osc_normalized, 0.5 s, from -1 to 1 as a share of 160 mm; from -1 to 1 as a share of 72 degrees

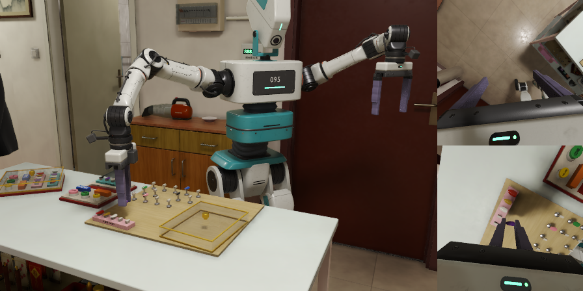R 361 -678 76, -1 1 -100, -82 57 1, 25. L 521 235 313, 0 0 -100, 0 -100 0, 128. Base. Camera 1497 -923 538, -87 43 -25, 44 90 0

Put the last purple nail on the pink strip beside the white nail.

[0.157, -0.115, -0.141, 0.004, 0.001, -0.256, 0.66, 0.000, 0.000, 0.000, 0.000, 0.000, 0.000, -1.00, 0.000, 0.000, 0.000]
